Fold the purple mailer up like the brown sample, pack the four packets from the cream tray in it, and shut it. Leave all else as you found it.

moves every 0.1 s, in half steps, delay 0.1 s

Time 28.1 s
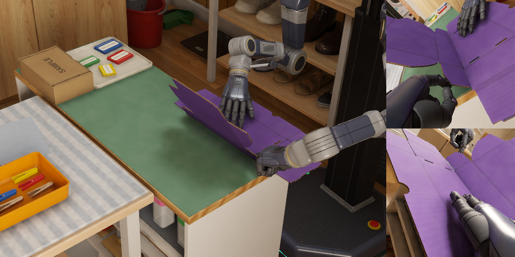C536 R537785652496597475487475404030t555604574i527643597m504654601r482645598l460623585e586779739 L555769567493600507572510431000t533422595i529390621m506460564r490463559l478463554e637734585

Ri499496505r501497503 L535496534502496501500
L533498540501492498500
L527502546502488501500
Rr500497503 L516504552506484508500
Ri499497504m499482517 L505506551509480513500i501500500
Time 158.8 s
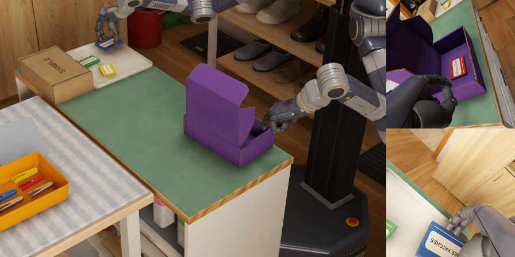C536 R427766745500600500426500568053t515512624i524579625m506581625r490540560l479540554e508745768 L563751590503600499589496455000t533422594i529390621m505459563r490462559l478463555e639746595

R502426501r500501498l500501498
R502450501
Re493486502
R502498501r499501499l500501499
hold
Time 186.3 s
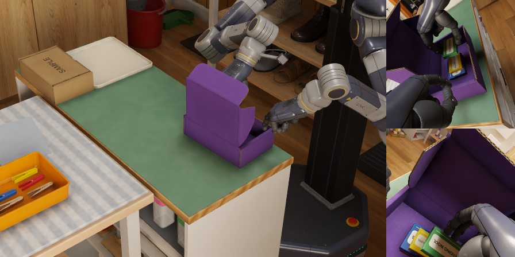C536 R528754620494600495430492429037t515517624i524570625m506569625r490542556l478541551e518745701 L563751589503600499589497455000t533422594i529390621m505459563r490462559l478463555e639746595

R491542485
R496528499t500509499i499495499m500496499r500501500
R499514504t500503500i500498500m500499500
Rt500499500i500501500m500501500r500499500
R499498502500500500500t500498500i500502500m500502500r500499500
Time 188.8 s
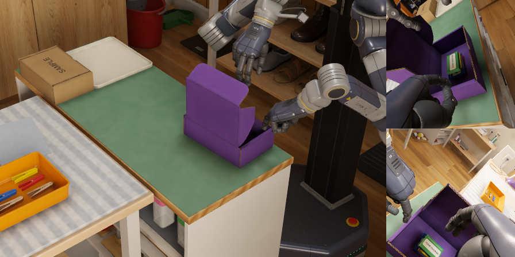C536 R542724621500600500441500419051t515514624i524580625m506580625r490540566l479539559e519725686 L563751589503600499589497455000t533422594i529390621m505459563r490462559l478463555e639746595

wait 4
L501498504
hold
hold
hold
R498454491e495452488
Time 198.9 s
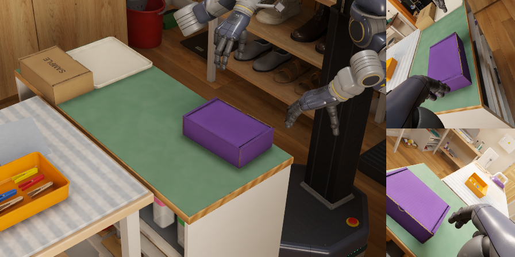C536 R529735660492599489442486420088t515495624i524598626m506598625r490540566l479539559e499735725 L581740588503600499589497455096t515512623i521394624m504394625r487393621l472396602e660731595

done
